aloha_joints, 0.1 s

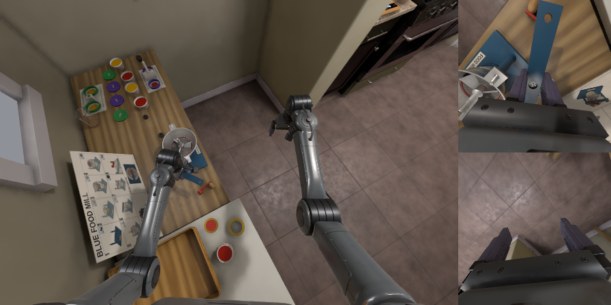R joints 32 -1 -1 63 -5 -95 7, 608 -220 270, 0 0 -100, 0 100 0, 94. L joints 0 0 0 88 -7 -88 76, 431 233 157, -1 0 -100, -93 37 0, 29. Torso joints 729. Base. Camera 216 2 1013, 36 2 -93, 4 -100 0
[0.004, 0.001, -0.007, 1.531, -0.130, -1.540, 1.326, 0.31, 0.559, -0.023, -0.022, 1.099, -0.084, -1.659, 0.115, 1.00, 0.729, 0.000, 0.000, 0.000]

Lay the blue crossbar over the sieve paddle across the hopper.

[0.143, 0.009, 0.079, 1.426, -0.272, -1.575, 1.111, 0.00, 0.560, -0.023, -0.022, 1.098, -0.084, -1.659, 0.115, 1.00, 0.729, 0.000, 0.000, 0.000]
